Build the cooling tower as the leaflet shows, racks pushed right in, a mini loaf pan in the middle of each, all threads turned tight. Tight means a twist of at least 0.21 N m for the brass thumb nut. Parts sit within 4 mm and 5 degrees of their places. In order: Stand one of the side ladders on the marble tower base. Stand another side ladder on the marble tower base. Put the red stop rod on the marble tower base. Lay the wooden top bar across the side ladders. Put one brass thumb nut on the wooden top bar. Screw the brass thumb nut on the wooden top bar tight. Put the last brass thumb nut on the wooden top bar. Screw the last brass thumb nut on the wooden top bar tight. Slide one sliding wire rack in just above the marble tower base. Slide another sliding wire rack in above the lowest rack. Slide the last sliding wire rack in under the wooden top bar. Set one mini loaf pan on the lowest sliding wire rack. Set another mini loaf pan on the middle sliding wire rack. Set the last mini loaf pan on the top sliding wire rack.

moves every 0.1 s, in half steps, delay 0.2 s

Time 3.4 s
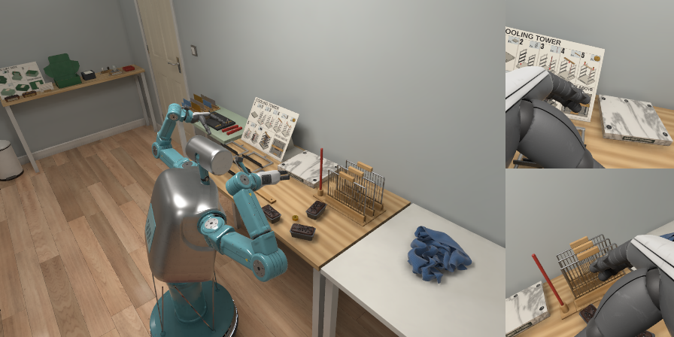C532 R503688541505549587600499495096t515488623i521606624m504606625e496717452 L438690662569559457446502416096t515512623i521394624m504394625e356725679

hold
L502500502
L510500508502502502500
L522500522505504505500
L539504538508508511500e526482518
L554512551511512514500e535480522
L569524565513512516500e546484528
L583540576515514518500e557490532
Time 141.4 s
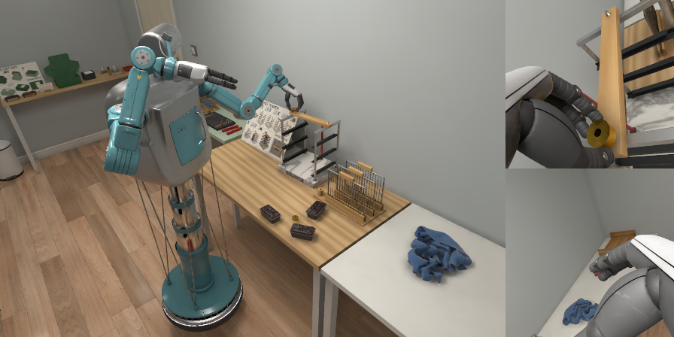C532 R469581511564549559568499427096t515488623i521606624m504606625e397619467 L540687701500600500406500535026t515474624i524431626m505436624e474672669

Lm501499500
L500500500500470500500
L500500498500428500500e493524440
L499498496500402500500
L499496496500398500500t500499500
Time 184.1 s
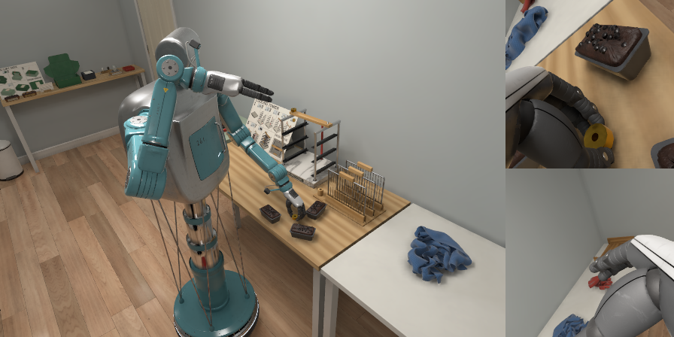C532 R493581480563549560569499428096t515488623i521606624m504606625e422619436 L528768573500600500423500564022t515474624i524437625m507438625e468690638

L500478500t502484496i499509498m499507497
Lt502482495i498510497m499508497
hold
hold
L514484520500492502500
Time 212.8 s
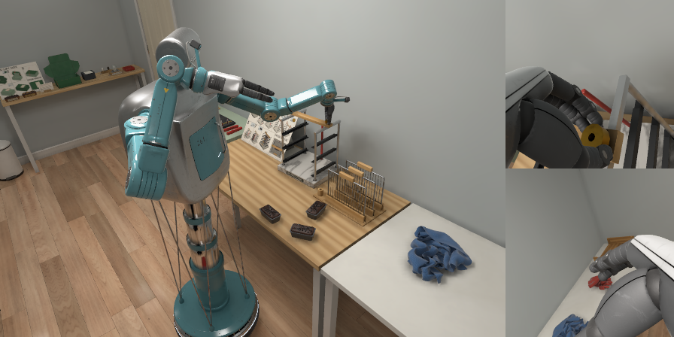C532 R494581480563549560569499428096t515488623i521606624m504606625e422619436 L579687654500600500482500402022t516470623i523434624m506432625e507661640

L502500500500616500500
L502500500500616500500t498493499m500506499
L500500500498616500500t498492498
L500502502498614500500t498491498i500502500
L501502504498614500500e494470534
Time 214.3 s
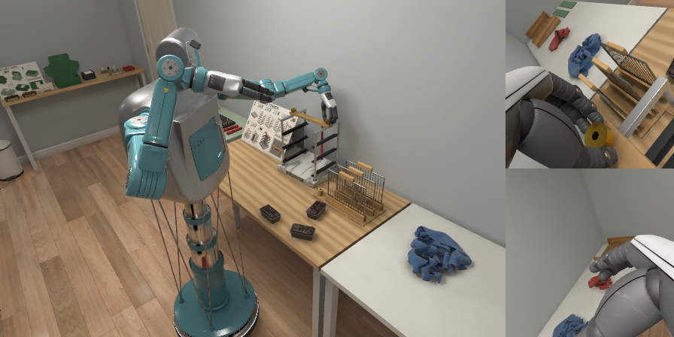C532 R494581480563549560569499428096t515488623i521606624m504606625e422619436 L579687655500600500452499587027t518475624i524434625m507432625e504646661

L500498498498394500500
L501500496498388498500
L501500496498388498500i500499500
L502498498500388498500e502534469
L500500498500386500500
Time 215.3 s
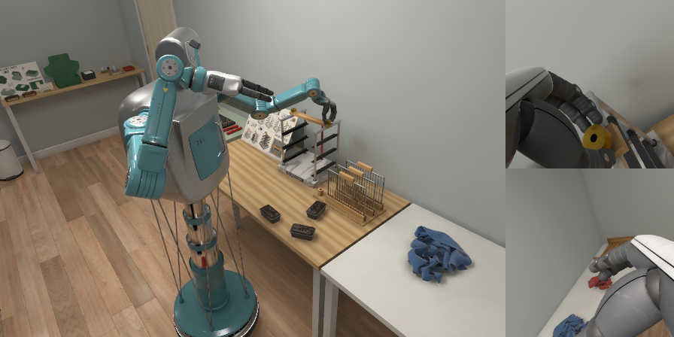C532 R493581480563549560569499428096t515488623i521606624m504606625e422619436 L578687655501600499435500424029t516475624i524432625m507431625e494665656

L502498498500396502500
L500498498500438502500t500498500i500499500m499500500
L497500496500478502500t501492499i499500500m500502499
Lt501489498i499502499m500505498
Lm500505498
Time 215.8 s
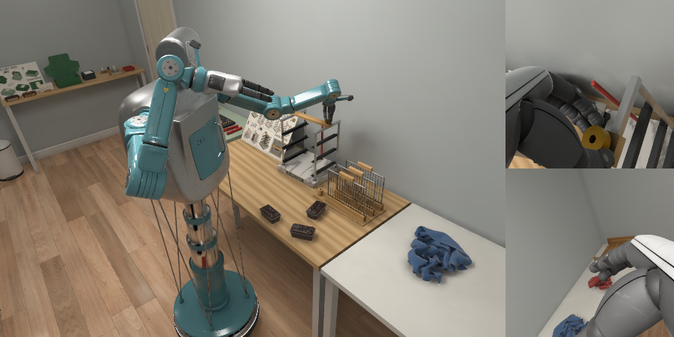C532 R494581480563549560569499428096t515488623i521606624m504606625e422619436 L579687655501600500509500400026t515474624i524434625m506433626e510657636

Lt500491498i500504499m499507498
L500500500500504502500t500493498i500503500m499506498
L500500500500538500500t500494499i500502500
L500502500500580500500
L498500500500606500500
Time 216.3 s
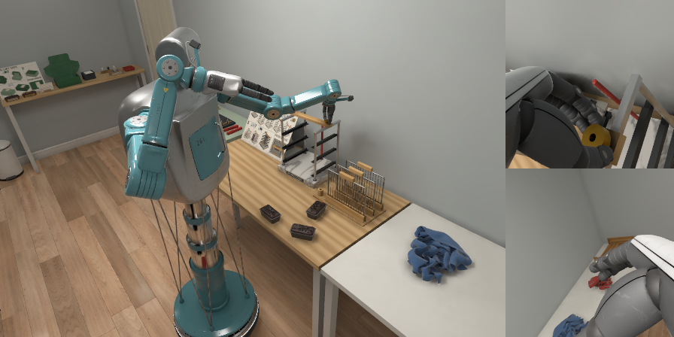C532 R493581480563549560569499428096t515488623i521606624m504606625e422619436 L579687654500600500506500400022t515472624i524435625m506433625e510657636

L498500500500612500500t498493498i500502499
L500502500500614500500t498492498
L500502500500614500500t498491497
L500500502500614500500t498491498
L500500502498612500500
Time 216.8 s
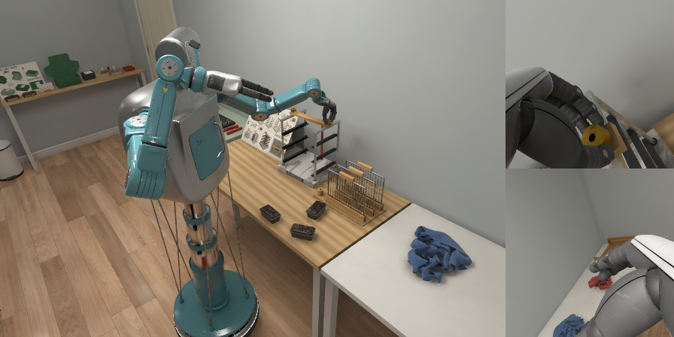C532 R493581480563549560569499428096t515488623i521606624m504606625e422619436 L578687654500600500421500439021t517471624i524436624m506434625e495666654

L500500502498612500500
L503500504498614498500e505466526
L503500504498614498500
L505500503498612498500t497493498
L505500503498598500500t499497499i500501500m500502499
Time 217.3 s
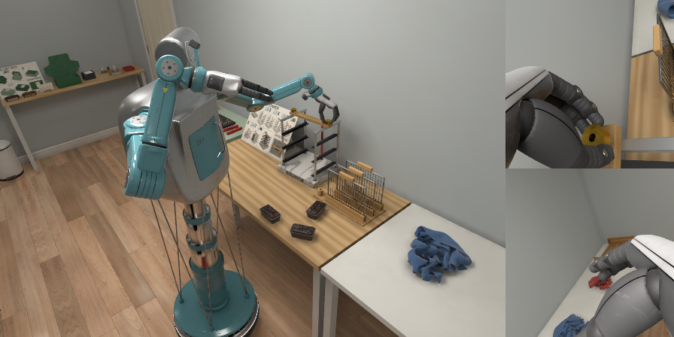C532 R493581480563549560569499428096t515488623i521606624m504606625e422619436 L578687654499600501407499537021t517471624i524436624m506434625e488660668

L505500503498584500500t500500499i500499500m500499500
L504500501500574498500t500501500m500498500
L502500500500530498500t499501500i500498500m500497500
L502500498500474500500t499501500i500498500
L500500500500438502500
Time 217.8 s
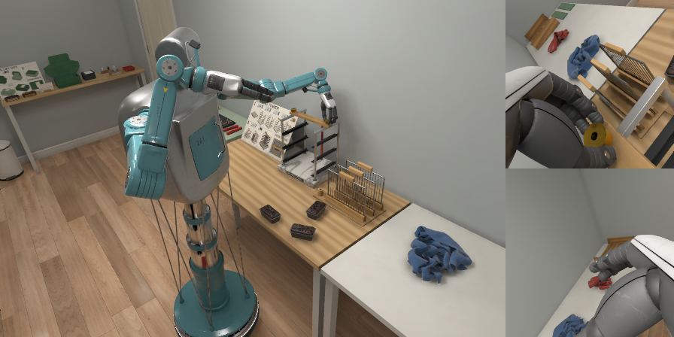C532 R493581480563549560569499428096t515488623i521606624m504606625e422619436 L578687655501600500461500592025t518474624i524435624m506433625e504646661

L498498500498418500500t499499500i499500500
L500498498498400500500i500501500e431548535
L499500496498390500500
L499500496498388498500
L502500498500388498500e491534481
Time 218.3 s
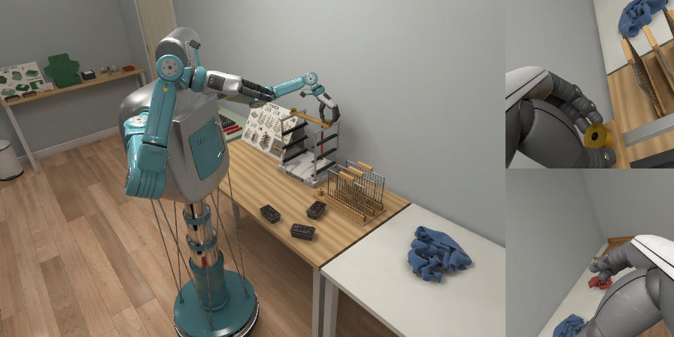C532 R493581480563549560569499428096t515488623i521606624m504606625e422619436 L578687655499600501411499546027t516475624i524434625m506431625e491655669

L502500500500386500500t500501500i500499500
L502500500500386500500t499501500
L502498500500386500500i500499500
L502500500500386500500
L502500498500386500500t499499500i500498501
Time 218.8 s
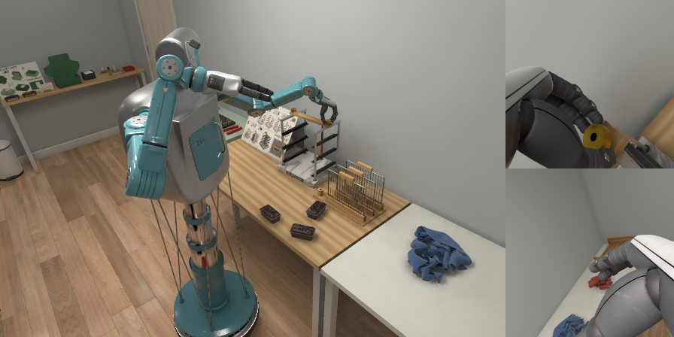C532 R493581480563549560569499428096t515488623i521606624m504606625e422619436 L578687655500600500415500447028t516475624i524433625m506431625e490664663

L500500498500386502500i500502501m501504501
L500498498500388502500t500499500i500503501
L499498496500444502500t500498500i500501500m500499500e537476445
L499500496502534502500t500493499i499502499m500501499
L498502498500594502500t501489498i499503499m500504498
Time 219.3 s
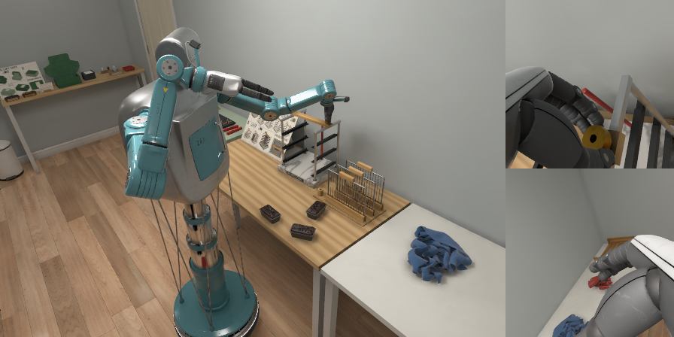C532 R493581480563549560569499428096t515488623i521606624m504606625e422619436 L579687655501600499498499400026t515475625i524434626m507433626e507660640

L496500501500612502500t501489497i499504499m500506498
L500500500500614502500
L502500500500614500500t499491498i500504499
L500500500500614500500t498491498
L498500502498614500500
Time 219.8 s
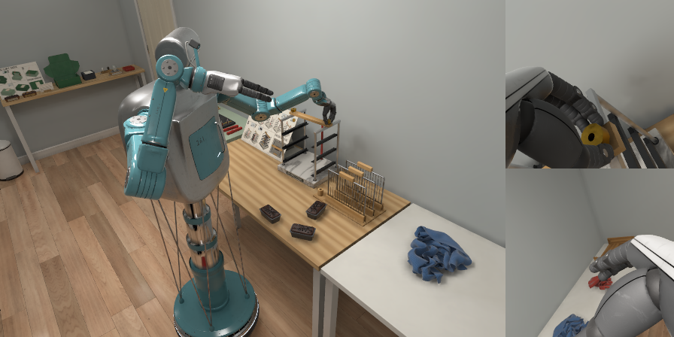C532 R493581480563549560569499428096t515488623i521606624m504606625e422619436 L578687654500600500424500435021t517471624i523436625m506434625e495666653

L500500502498614500500
L502500502498614500500
L502500502498614500500
L504498501498614500500
L504498501498602498500t499496499i500501500m500502500
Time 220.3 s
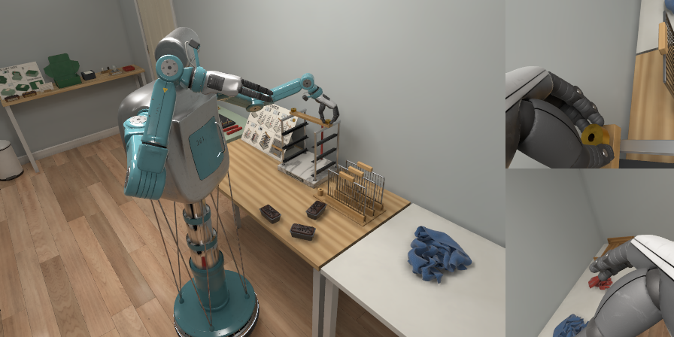C532 R493581480563549560569499428096t515488623i521606624m504606625e422619436 L578688654499600501406499533021t516471624i524436625m506434625e488660668

L504500501498586498500t500499500i500499500m500499500
L504500501498576498500t499501500
L504498499498546500500t499501500i500498500m500498500
L502500500500492500500t498502500i500498500m500497500
L500500500500448500500i500498500m500498500
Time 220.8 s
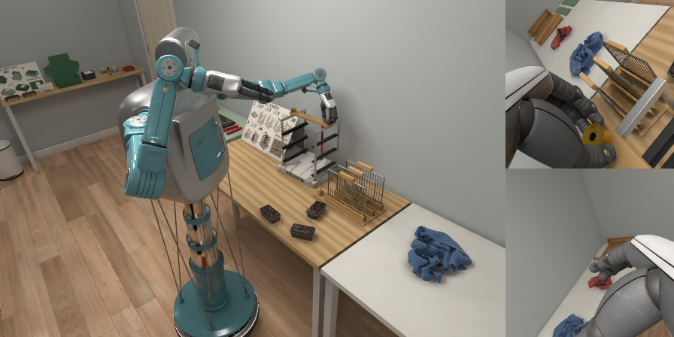C532 R493581480563549560569499428096t515488623i521606624m504606625e422619436 L578687655500600500459500591024t518473625i524435625m506433625e503647662

L498498500498426500500
L500498498498408500500e433548537
L502500498498394500500m500501500
L499500496498388498500
L499498496498388498500e480534489
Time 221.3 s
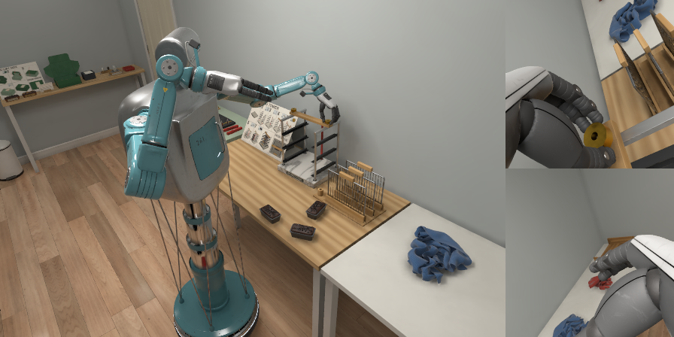C532 R493581480563549560569499428096t515488623i521606624m504606625e422619436 L578688655499600501415499553028t516474625i524433625m507431625e493654668

L502500498500388500500
L504500499500386500500t500501500i500499500m500499500
L502500498500386500500
L502498498500386500500
L500500500500386500500
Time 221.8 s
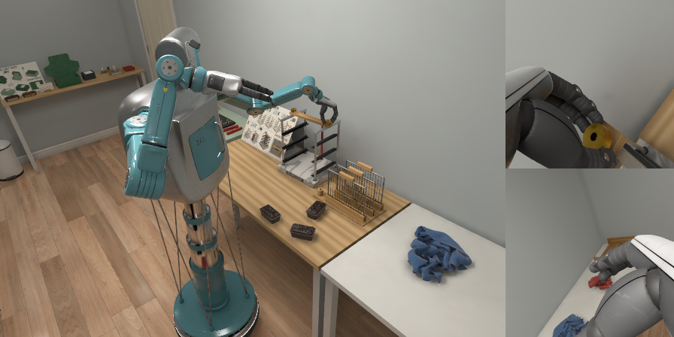C532 R493581480563549560569499428096t515488623i521606624m504606625e422619436 L578688655500600500411500455029t516476625i524432625m507431625e489663664

L500500498500386502500t499495499i500503500m500503500
L500500498500386502500t499499499i500504500m500504500
L502498498500400502500t500499500m500504500
L500498498500442502500t500496500i500499500m500499500
L499498496t501492499i499500500m500501499
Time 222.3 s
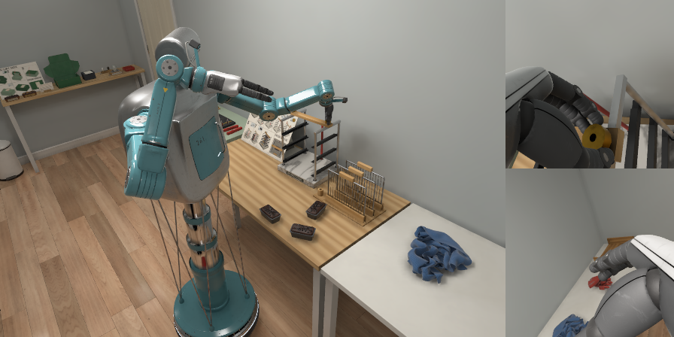C532 R493581480563549560569499428096t515488623i521606624m504606625e422619436 L578688655501600499484499401026t515474624i524434625m507433625e505661642

L498498498500498502500t501489497i499502499m500503498
Lt501491498m499505498
Lt500491498i500505499m499507498
Lt500492498i500504499
L500500500t500493498m500506498
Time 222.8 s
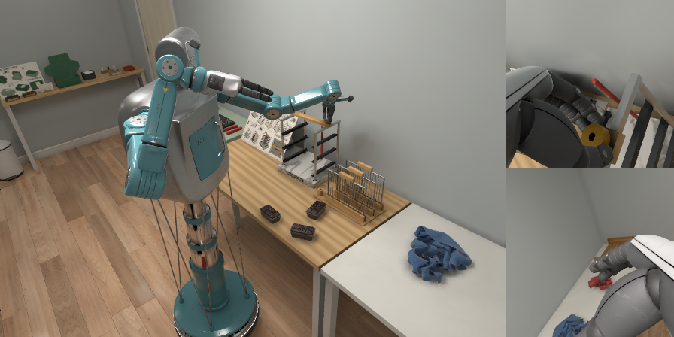C532 R493581480563549560569499428096t515488623i521606624m504606625e422619436 L578687654500600500509500400023t516471624i523435625m506432625e510657636

L500500500500506500500i499502499
L500502500500546500500i499501500m500505499
L498502502500588500500
L498500502500608500500t499494499m500504499
L498500500500614500500
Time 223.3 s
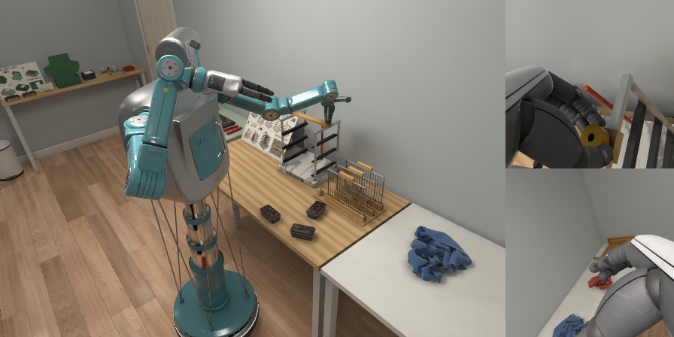C532 R494581480563549560569499428096t515488623i521606624m504606625e422619436 L579688654500600500487500401021t516471624i523436625m506433625e508659639

L500502500500614500500t497494499
L500502500500614500500
L498502502500614500500
L500500502500606500500
L501500504498568498500
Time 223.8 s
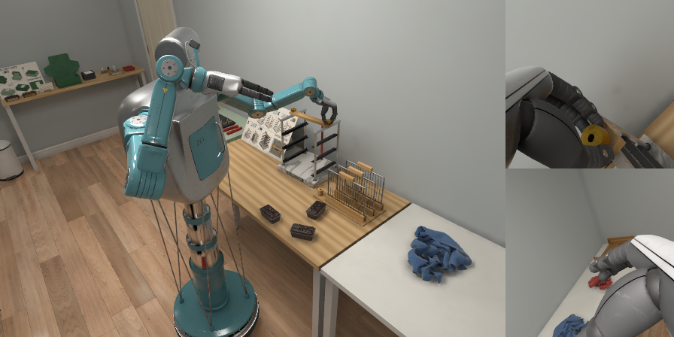C532 R493581480563549560569499428096t515488623i521606624m504606625e422619436 L578688654499600500409500460021t516471624i523436625m506434625e491665660

L503500504498526498500
hold
hold
Lt497495499m500502499
Lt499498500m500501500
Lt500501500i500499500m500499500
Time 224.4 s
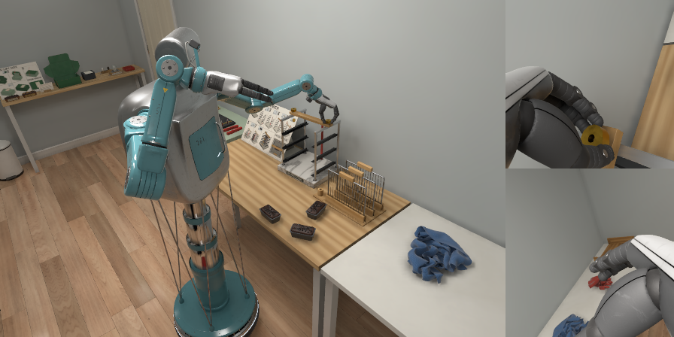C532 R493581480563549560569499428096t515488623i521606624m504606625e422619436 L578687654500600500400500499022t516471624i523436625m506434625e487661668

Lt500501500i500498500m500498500
Lt500502500i500497500m500498500
Li500497500m500497500
Lt499501499m500499500
hold
L500500500500494500500
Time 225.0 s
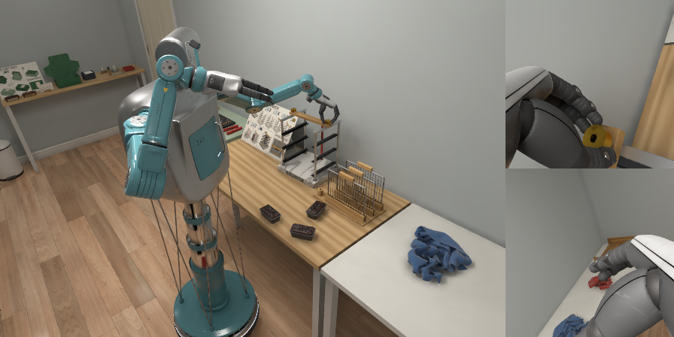C532 R493581480563549560569499428096t515488623i521606624m504606625e422619436 L578687655500600500400500499027t517475625i523433625m506431625e487661668

L500502500500456500500
L500502498500412500500
L500500498500390500500
L502500500500386500500
L502498500500386500500
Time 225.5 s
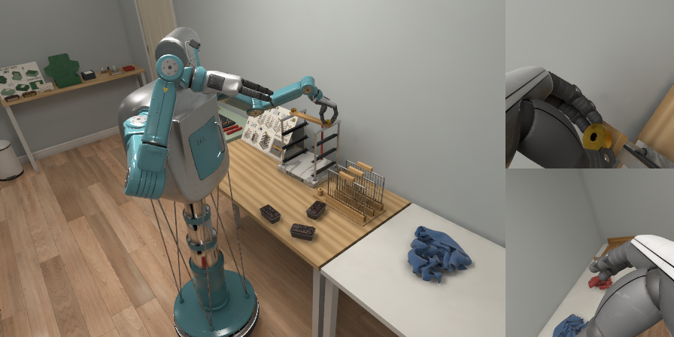C532 R493581480563549560569499428096t515488623i521606624m504606625e422619436 L578688655500600500409500458029t516475624i523432625m506431625e489664664

L500498500502394500500
L500498498502432502500
L500498498502474502500
hold
L498500500t500500501
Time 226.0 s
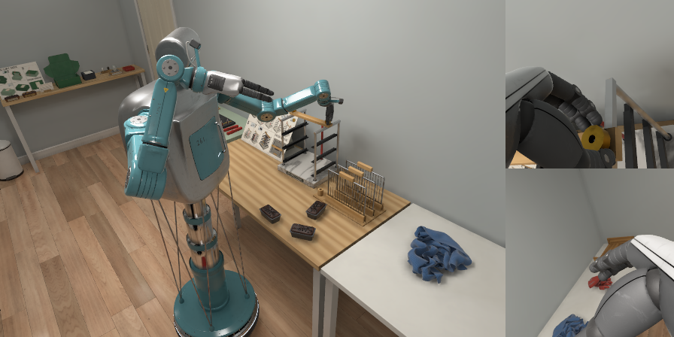C532 R494581480563549560569499428096t515488623i521606624m504606625e422619436 L579688655500600500468500405030t516476624i523432625m506429625e502663645

Lt499498501i501500501m500502500
Lt499496500i501503500m500505500
L500502502t499495500i501504500
Lt500499500i500505500m500505500
Li500504500m500499500
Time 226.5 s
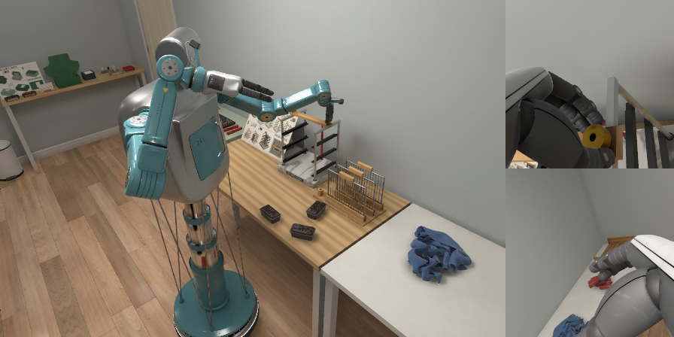C532 R493581480563549560569499428096t515488623i521606624m504606625e422619436 L578687655500600500469500405026t515474625i524434625m506433625e503663645

Lt500493499i499501500m500502499
Lt501481495i499506498m500507497
Lt503471490i498511496m500513495
L500500500500506500500t503471489i498513495m499513494
L500502502500542500500t503471489m499514494
L498502502500582500500i498514495
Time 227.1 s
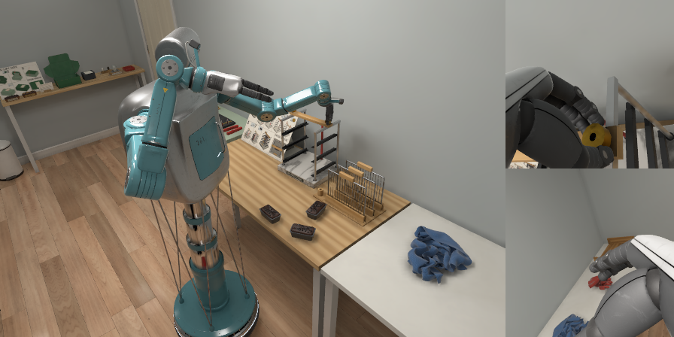C532 R493581480563549560569499428096t515488623i521606624m504606625e422619436 L578688655500600500469500405022t515472624i524436625m506435625e503663645

L499502504500602500500t503470488i498515495
L499502504500598500500m500514495
L501502504500562498500t501470488
Lt499470488
L500502502498504500500
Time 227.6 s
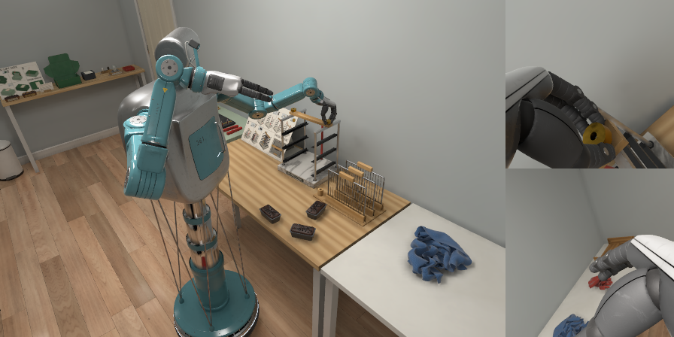C532 R493581480563549560569499428096t515488623i521606624m504606625e422619436 L578688655500600501414500449020t519471624i524436625m506437625e492665659

hold
Lt497470488
Lt497477492i498512496m500509496
Lt499492498i499504499m500503499
Lt500501500i500499500m500499500
Lt500501500i500499500m500499500
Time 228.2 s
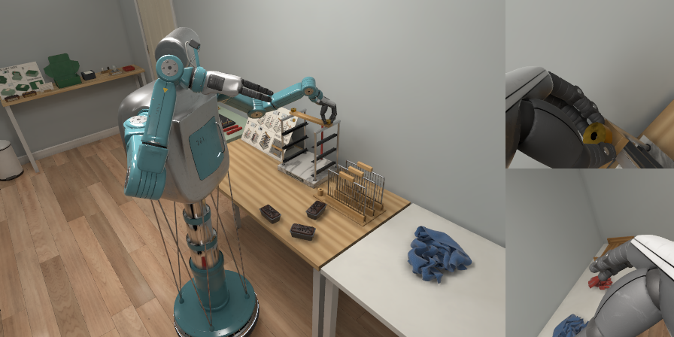C532 R493581480563549560569499428096t515488623i521606624m504606625e422619436 L578688655500600500412500453020t519471624i524436625m506437625e490665661

Lt499501500i500498500m500498500
Lt499501500i500498500m500497500
Lt500503500i500496500m500496500
Lt500503499i500497500
Li500499500
Lt498500500m500498500
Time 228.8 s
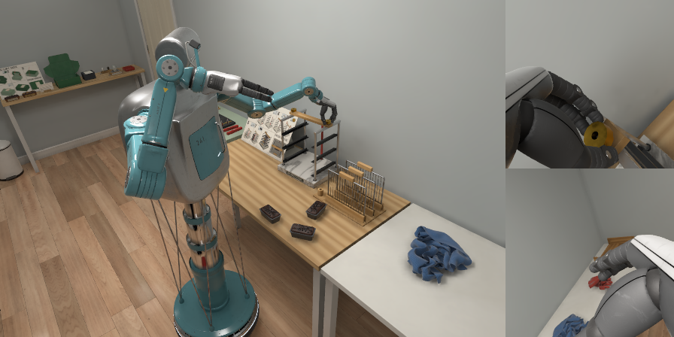C532 R493581480563549560569499428096t515488623i521606624m504606625e422619436 L578688655500600500412500453028t519475625i524432625m505433625e490665661

L502500500500494500500t497499500
L502500500500458500500i499500500m501499500
L502498498500420500500t498499500
L501498496500400500500
L503498495502402502500t499501500i500502500m500502500
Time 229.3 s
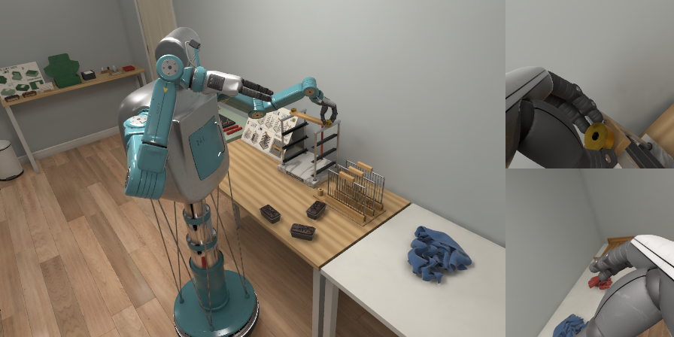C532 R493581481563549560569499428096t515488623i521606624m504606625e422619436 L578688656500600499418500443031t517477624i524431625m506431625e492666659

L502498498502436502500i500504500m500504500
Li500504500m500500501
Li500505500m500500499
Li500505500m500500499
Li500505500
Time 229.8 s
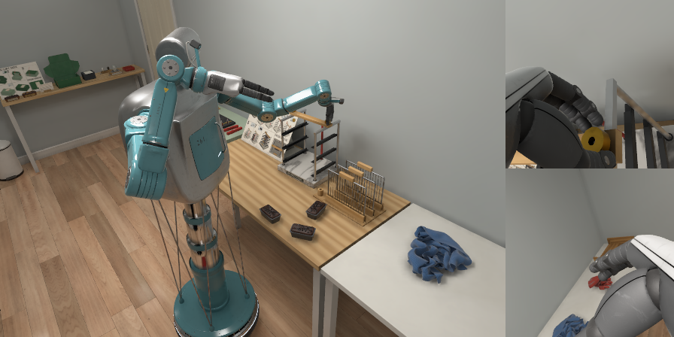C532 R494581480563549560569499428096t515488623i521606624m504606625e422619436 L579688655500600500468500405030t515478624i524434625m507431626e503664644

Li500501500m499500500
Lt501492499i499503499m500503499
Lt501482496i499508497m500508498
Lt502472491i498513495m500513495
L500500500500506500500t502480494i498511496m499508497
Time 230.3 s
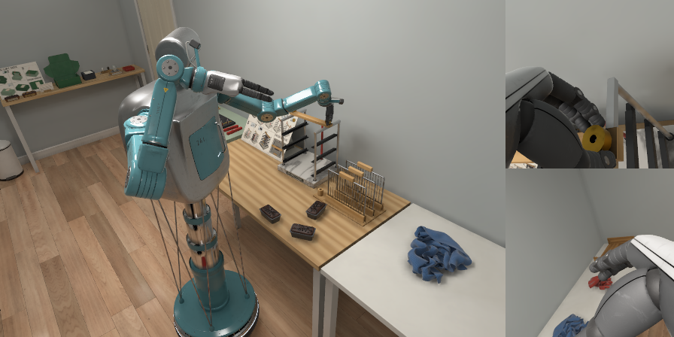C532 R493581480563549560569499428096t515488623i521606624m504606625e422619436 L579688655500600500468500405027t515476624i524437626m506431625e503664644

L498500502500542500500i498512497m499508498
L496500503500580500500e450514570
L497502505500600500500t501480494i498512496m500508498
L499502504500598500500t499477493i498514495m500508497
L498500502500564500500t497474491i497515494m500508497
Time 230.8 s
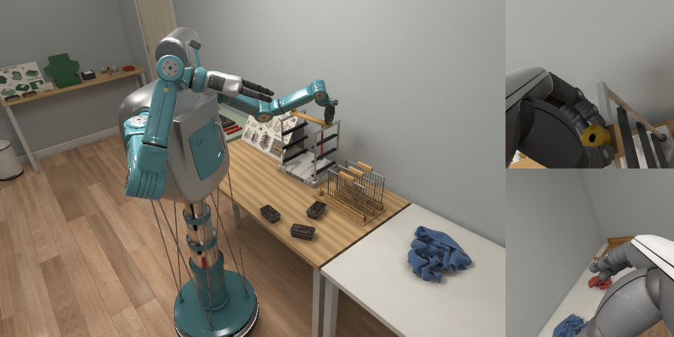C532 R493581480563549560569499428096t515488623i521606624m504606625e422619436 L578688655500600500442500418020t518472624i524439626m506436624e498665651

Lt494473490i497518493m500507497
L500502500498506500500t491474490
Lt490474490i498520492
Lt493480494i499515495m500505498
Lt497493498i500505498m500502499
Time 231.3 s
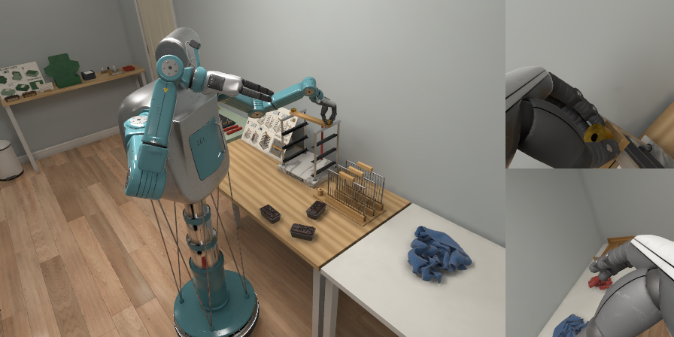C532 R493581480563549560569499428096t515488623i521606624m504606625e422619436 L578688655500600500412500453018t524471624i523437626m505439623e490665661

Lt500501500i500499500m500499500
Li499498500m500498500
Lt499502500i499498500m500498500
Lt499502500i500497500m500498500
Lt497506500i500493500m500494501
Lt493510500i501491499m500491501
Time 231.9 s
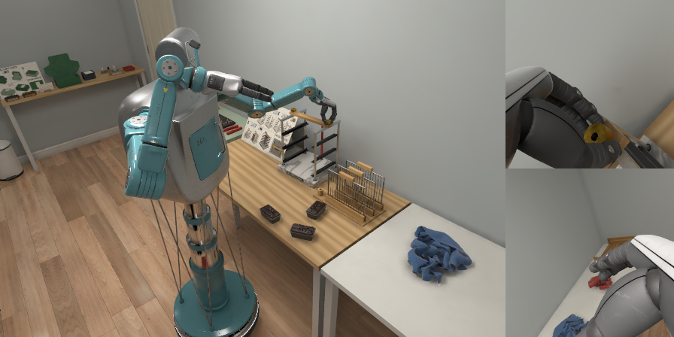C532 R493581480563549560569499428096t515488623i521606624m504606625e422619436 L578688655500600500412500453022t525473624i523435626m505437624e490665661

Lt492508500m501492501
Lt494503501m501495501
hold
Lt498499500m500499500
Lt499499500m500499500
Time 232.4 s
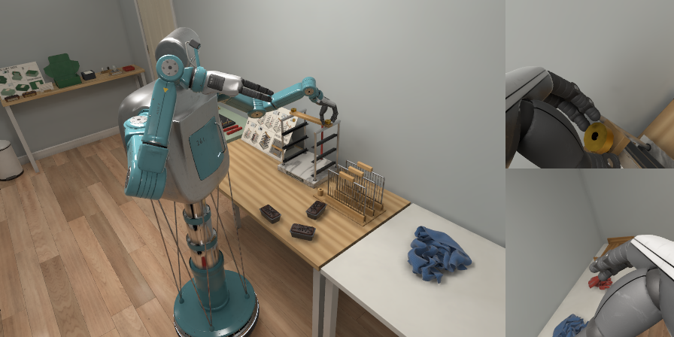C532 R493581480563549560569499428096t515488623i521606624m504606625e422619436 L578688655500600500412500453041t517482624i523425625m506427625e490665661

Li500501500
hold
L500496500
L500482500
L502468498
L502462498
L502466498
